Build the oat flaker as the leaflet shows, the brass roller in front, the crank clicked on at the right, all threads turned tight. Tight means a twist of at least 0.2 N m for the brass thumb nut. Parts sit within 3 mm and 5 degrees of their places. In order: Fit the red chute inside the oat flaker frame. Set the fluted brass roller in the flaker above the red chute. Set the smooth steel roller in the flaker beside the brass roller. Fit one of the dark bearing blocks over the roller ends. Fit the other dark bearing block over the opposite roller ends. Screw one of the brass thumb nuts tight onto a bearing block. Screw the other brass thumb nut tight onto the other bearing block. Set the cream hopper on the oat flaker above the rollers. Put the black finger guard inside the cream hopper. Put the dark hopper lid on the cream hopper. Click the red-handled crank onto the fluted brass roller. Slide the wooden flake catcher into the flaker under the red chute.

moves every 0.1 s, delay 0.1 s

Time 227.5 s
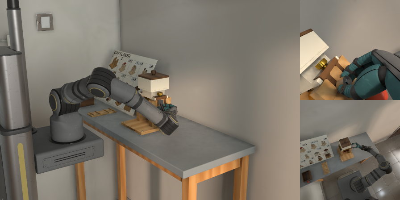C516 R514626649444503583583506556011t513527604i521550605m505553605e459579576

R500500501493500511500
R500500501493500510500
R500500501494500508500
R500500500496500505500
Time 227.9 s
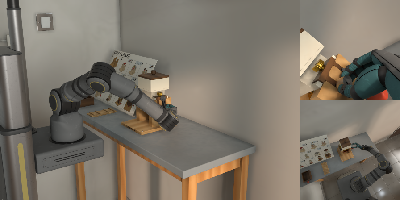C516 R514626649444503583581520555011t513527604i521550605m505553605e458575579

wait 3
Rt501508498i499496499m500496499
Rt500499500i500499500m500499500
Ri500501500m500501500
Rt500499500i500501500m500502500
Rt500499500i500502500m500502500
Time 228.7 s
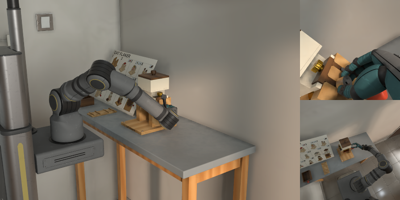C516 R514626649444503583581523554016t513525604i521552606m505555605e458575579

Rt500498500i500503500m500503500
R500500501t500491500i500511500m500508500
Ri499510500m500507500
Ri499507500
hold
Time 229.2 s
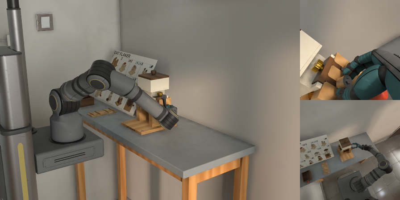C516 R513626649444503583581523554031t513518605i521562606m505562605e458575579

hold
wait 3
R502500498
R504500495
R508500490
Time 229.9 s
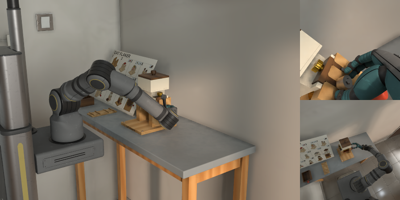C516 R514626649444503583581523554034t513516604i520563606m505563605e458575579

R511499485t500498500i500502500m500502500
R514499481t500492500i500507500m500508500
R515497479500499499500t500487500i500513500m500513500
R513491482500498497500t500483500i500516500m500516500
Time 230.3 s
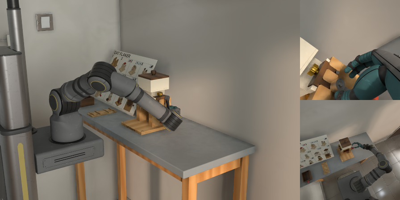C516 R518626643444504582581523554043t513512605i520567606m505567606e460577579

R511482487500496495500t500482499i500517499m500517499
R507471493499495492500t500485498m500514499
R504461497499493490500t500491499i500508499m500509500
R501455501499492488500
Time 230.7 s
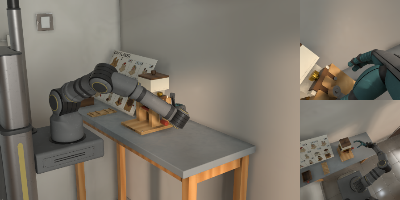C516 R521619638440509579579517558080t513492604i520586605m505587605e460575580

R499453504500491487500
R496452511500491487500
R492452518500490487500
R487452528499490487500
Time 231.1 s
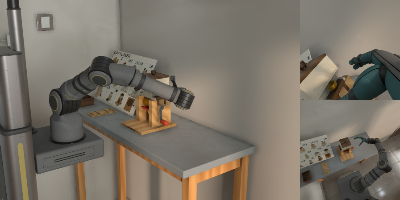C516 R520602640434520572574505567080t513490603i520589604m505589605e458569584

R483453536499491487500
R480454541499491487500
R479456542500491487500
R479464542500491488500
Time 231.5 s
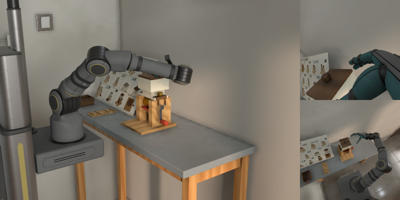C516 R514585653430533563565494575080t513490603i520589604m505589605e454561591

R479474542500491488500
R479485542499491487500
R479492542499491487500
R479497542499491487500e499495512
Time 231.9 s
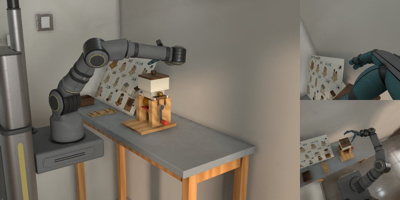C516 R506576668429545555554485583080t513490603i520589604m505589605e452556598

R479498542499491487500
R479498541500491487500
R478498541500491487500
R478499541499491487500
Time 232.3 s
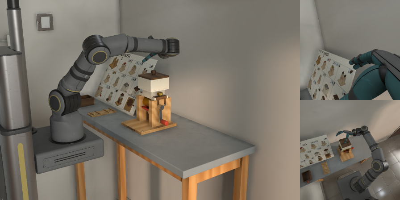C516 R498576683432557546541478588080t513490603i520589604m505589605e452555603

R478499542499491487500
R478498542499491487500
R478498540500491487500
R476498538500492487500
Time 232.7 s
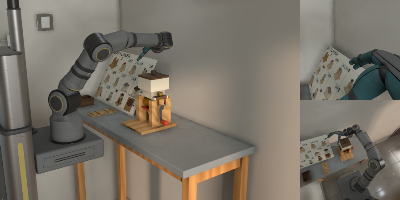C516 R490576699437568537526473593080t513490603i520589604m505589605e453554610

R473499536499492487500
R470499533499491487500
R467498530499491486500
R465498527500491487500
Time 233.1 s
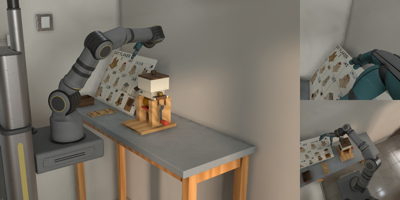C516 R480576711446578530510471595080t513490603i520589604m505589605e451553616

R462498524500491487500
R460500522499491487500
R458501520499491487500
R457507519499491487500
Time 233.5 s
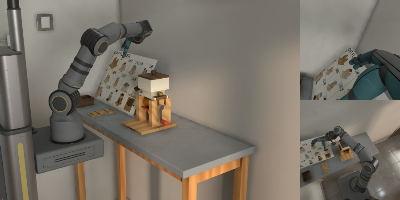C516 R466576720457587523494472596080t513490603i520589604m505589605e446550621

R458516518499492487500
R457527518499491487500
R457536519500491487500
R457542519500491487500
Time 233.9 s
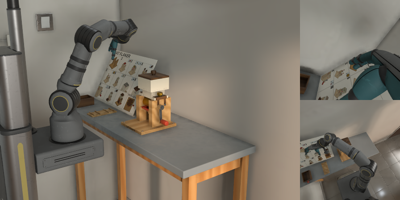C516 R450583727469594518479475595080t513490603i520589604m505589605e441547624

R457544518499491487500
R457545518499491487500
R457545518499491487500
R457545518500491487500
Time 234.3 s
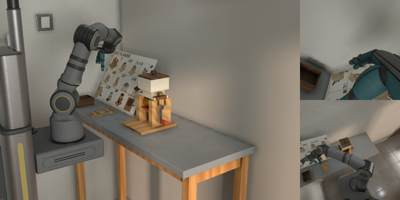C516 R434600734484598514464481591080t513490603i520589604m505589605e440548630

R457545518500491487500
R457545518500491486500
R457545518499491486500
R459542517500492487500
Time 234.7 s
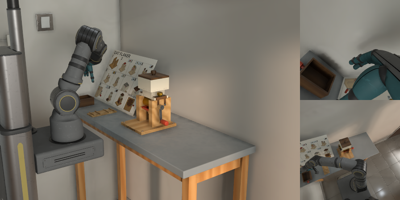C516 R419617741499599512451489586080t513490603i520589604m505589605e438551641

R463538515500493489500
R473529511500495492500
R482519507500496495500
R492509504500498497500
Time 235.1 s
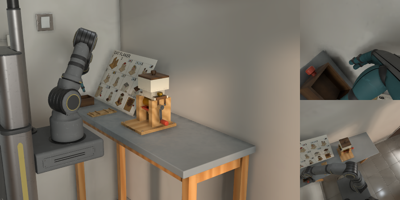C516 R406630746511599512442497582080t513490603i520589604m505589605e433554651

hold
R501500500
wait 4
R501499499
hold
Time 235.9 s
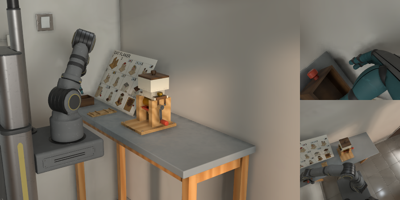C516 R405632747513598512441498581080t513490603i520589604m505589605e433554651

hold
R503505499
R504513499
R505523500
R505528502
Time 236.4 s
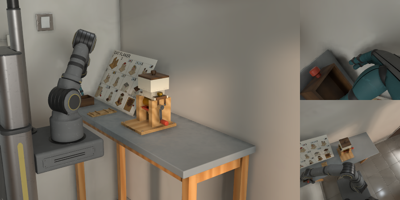C516 R406636747512599512441498581080t513490603i520589604m505589605e434556653

R504523502
R503514501
R502506500
hold
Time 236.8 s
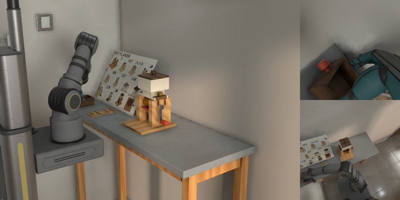C516 R407643747512599512441498581080t513490603i520589604m505589605e435558656

hold
Rt500507501i500495501m500497500
Rt500512501i500489501m500492500
Rt500514501i500486501m500489500
Rt500505500m500489500
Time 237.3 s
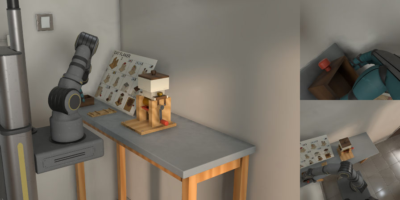C516 R407643747513598512441498581069t513499604i520580605m505582605e435558656

Ri500501500m500501500
Rt500508501i499500500m500502500
Rt500513501i499497501m500501500
Ri499495501m500496500
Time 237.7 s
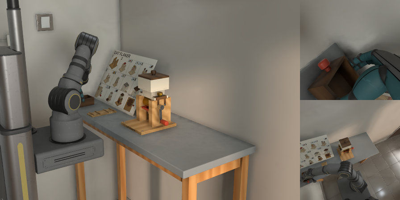C516 R407643747513599512441498581069t513501605i520582605m505582605e435558656

Ri499491501m500493500
hold
Rm500494500
Rt501511501m500495500
